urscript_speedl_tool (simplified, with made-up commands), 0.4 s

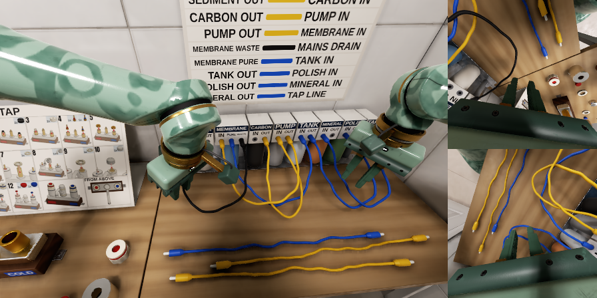R 295 326 298, -10 99 6, -71 -12 70, 21. L -93 323 263, -21 96 18, -62 1 -78, 21. Base. Head -5 39. Camera 492, 0 63 78, 100 0 0

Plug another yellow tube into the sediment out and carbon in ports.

right: speedl(in_tool([-0.020, -0.212, 0.038, 0.09, -0.08, 0.70]), a=5)
right: rq_move(206)
left: speedl(in_tool([0.111, 0.098, 0.033, -0.20, -0.13, -0.66]), a=5)
left: rq_move(206)
set_base([0.000, 0.000, 0.000])
set_head([0.00, 0.00])
